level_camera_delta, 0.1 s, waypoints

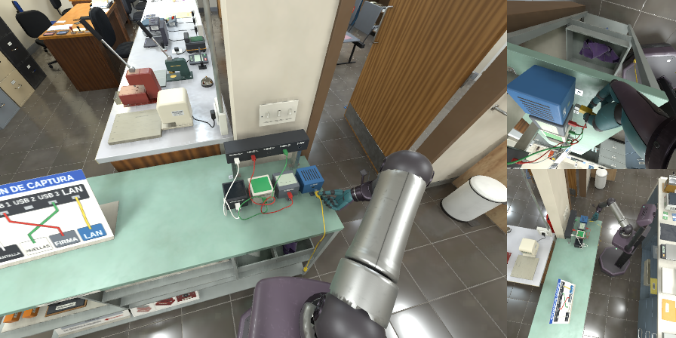R 299 788 496, -98 8 19, 7 100 -4, 1, tips 16 36 124, 16 58 125, 6 45 63, -10 44 55, -22 42 51. Base. Camera 1685, 0 77 64, 100 0 0

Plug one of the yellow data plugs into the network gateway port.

R501500500500501499499t501516494i502483494m500501500r500500499l500500500 B500500500
